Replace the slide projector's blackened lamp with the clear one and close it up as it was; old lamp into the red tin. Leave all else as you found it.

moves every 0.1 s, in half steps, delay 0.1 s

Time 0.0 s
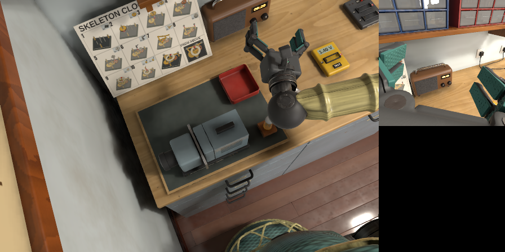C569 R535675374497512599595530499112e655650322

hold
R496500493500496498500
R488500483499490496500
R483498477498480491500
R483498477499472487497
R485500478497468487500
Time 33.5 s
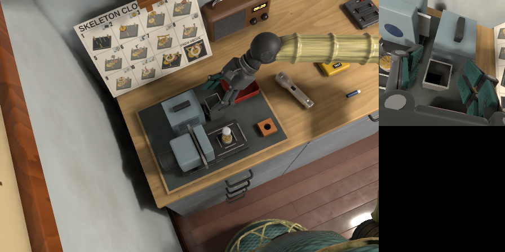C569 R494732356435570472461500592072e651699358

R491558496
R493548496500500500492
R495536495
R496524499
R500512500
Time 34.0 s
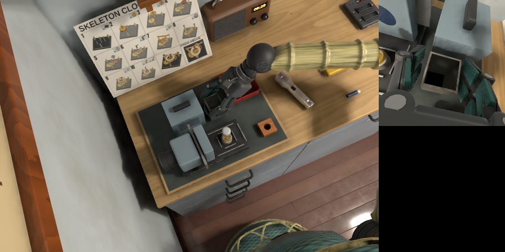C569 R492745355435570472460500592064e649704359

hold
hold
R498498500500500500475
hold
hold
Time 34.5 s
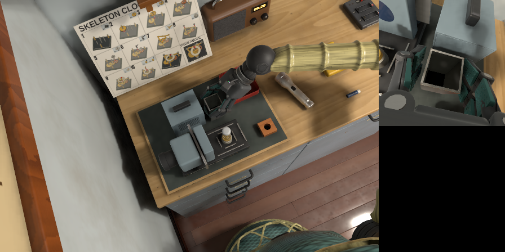C569 R492746356435570472461500592056e649704360

hold
hold
hold
R500472500
R500442500
R500412498
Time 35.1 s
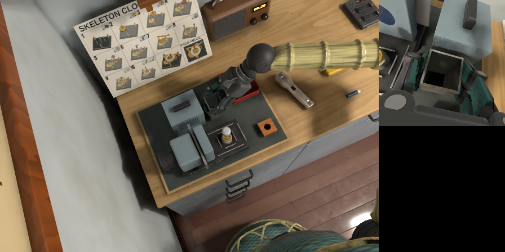C569 R492740356435570472461500592050e650702359

R500398492
R504392483
R510398467
R518414443
R525436422
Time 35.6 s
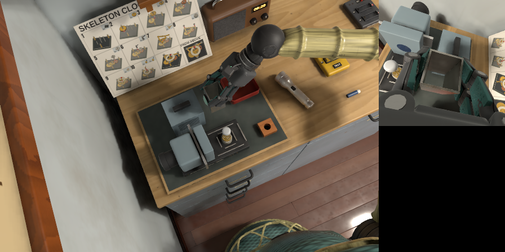C569 R494714349435570472461500592050e651691354

R530458409
R531480407
R524506426
R516522452
R507520479
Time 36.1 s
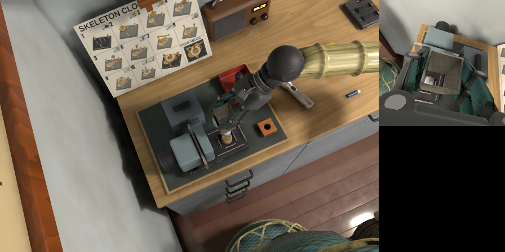C569 R501711328435570472461500592050e658686349

hold
hold
hold
R498524500
R498548500
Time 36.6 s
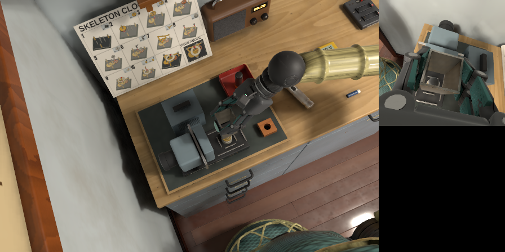C569 R501714328435570472461500592050e658687349

R500568500
R502574500
R502568500
R500554500
R500536500
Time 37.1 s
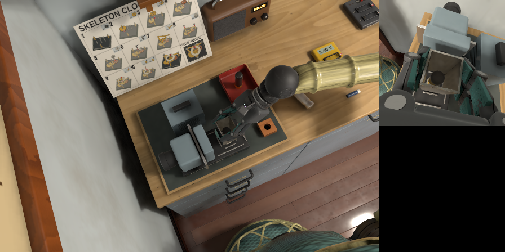C569 R501731328435570472460500592050e659694352

R500524500
R500518500
R500518500
R500518498
R500516498
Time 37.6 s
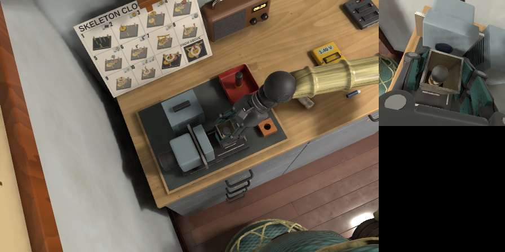C569 R502737328435570472460500592050e659696352

Re500496498
R500502500
hold
hold
R498502500500500500522
hold
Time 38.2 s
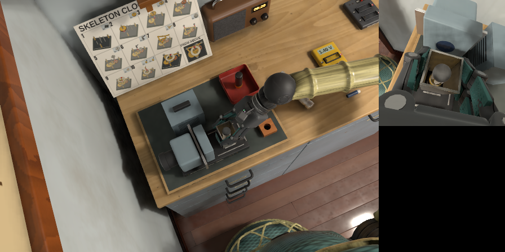C569 R502738328435570472460500592050e660695352

hold
R500500500
hold
hold
R498484500
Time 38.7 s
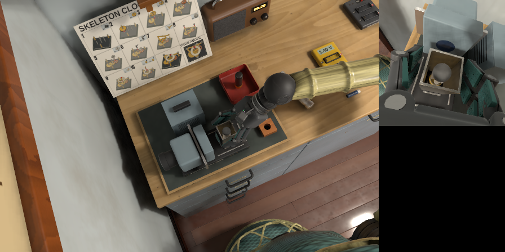C569 R502738328435570472460500592072e660696352

R498458500
R495434503
R486420507
R466424523500500500493
R439444541
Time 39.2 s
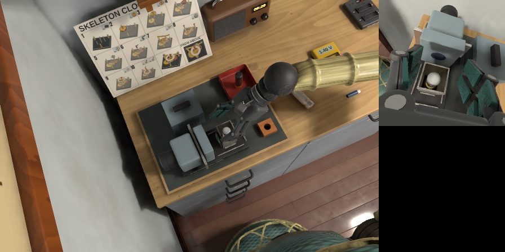C569 R498722330435570472461500592071e656690351

R418468556500500502487
R409484560
R411496561500500502492
R411504561
R423516553
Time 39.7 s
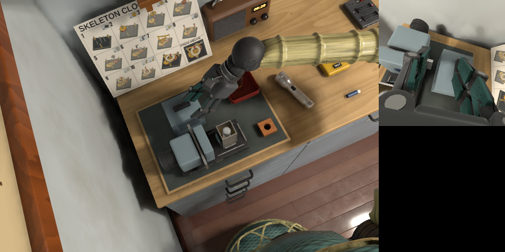C569 R476717346434570471460501592050e633688359

R446530536500502502500
R473528520
R490516508
R498504501501500502500
hold
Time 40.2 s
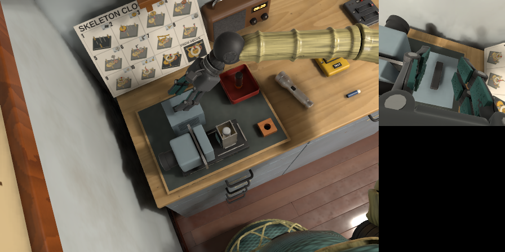C569 R468722351434569471460501592050e626691362

hold
R493514496500500500494
R487528493500500500488
R485532492
R489526495500500500491
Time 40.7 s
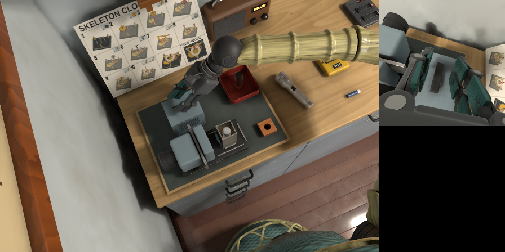C569 R466727350433569471460500592038e625693362

R495520497
R498516500
R500508500e500496498
hold
R499498498
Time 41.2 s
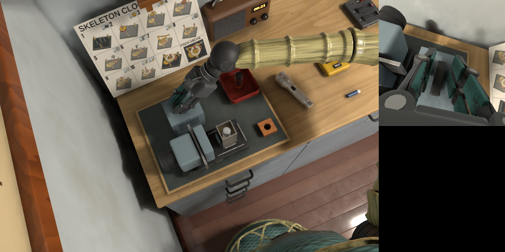C569 R465730350433569471460500592031e624693363

R498500500500500500477
hold
hold
hold
hold
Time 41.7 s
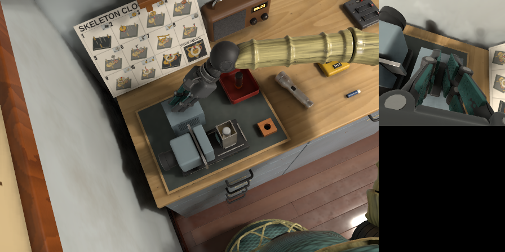C569 R465730350433569471460500592015e624693363

hold
R500474500
R500446500
R500416498
R500400498
R500394498
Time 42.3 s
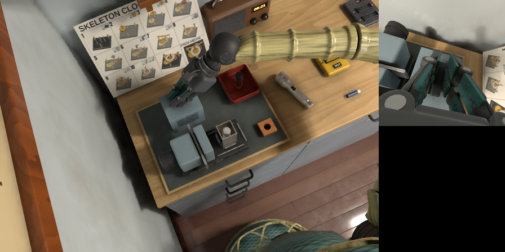C569 R465715350433569471460500592015e623687360

R503394495
R518402486
R537414474e528462476
R561432461
R575452452
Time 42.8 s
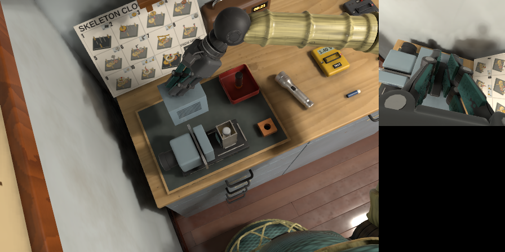C569 R473691345433569471460500592015e629678355

R583472448
R587486445
R588500443
R583510446
R561522459
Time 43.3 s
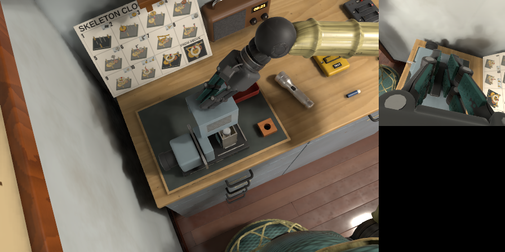C569 R496688331433568471460500592015e651679348

R537530474
R515524487
hold
hold
hold
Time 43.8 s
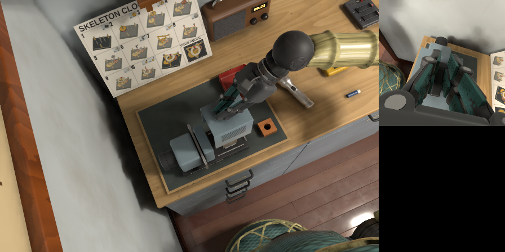C569 R501692327433569471460500592015e656681347

R498526500500502500500
R498554500
R496578499500502500500
R496588499
R497580497
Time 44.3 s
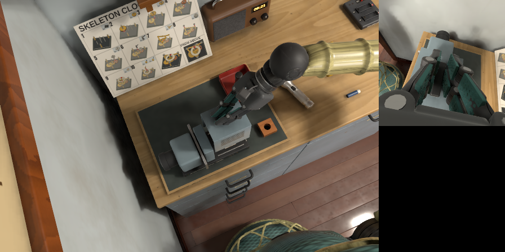C569 R500707327433569471461500592015e657686349

R497562497
R499542498
R500530500
R500522500
R500520500
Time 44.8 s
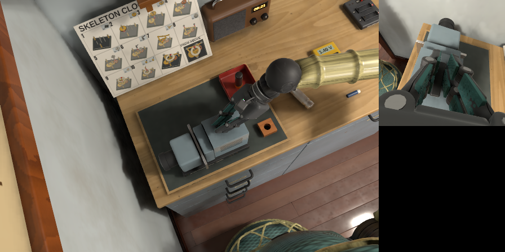C569 R500719327433568472461500592015e658690351

R500518500
R500516500
R500510500
hold
hold
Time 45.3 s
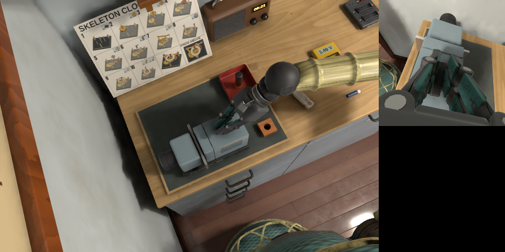C569 R500722327433569472461500592015e658691351

R499502498500500500524
hold
hold
hold
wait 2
R500488500
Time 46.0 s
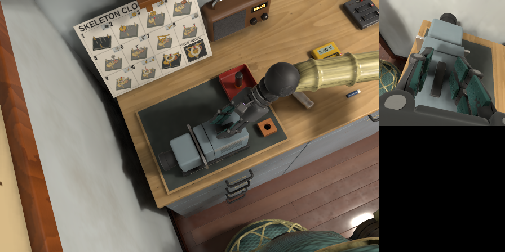C569 R500722327433568472461500592040e658691351

R502466500
R513446505500500500511
R530434513
R549432520500500500522
R560436525
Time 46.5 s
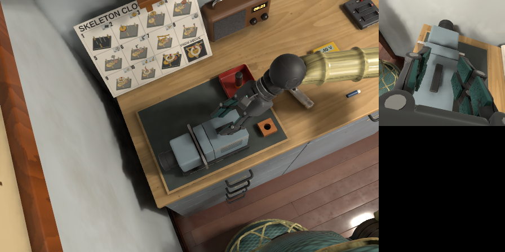C569 R504711329433568472461500592054e663690348

R556448524500500500509
R543464519
R526476510
hold
R502498500
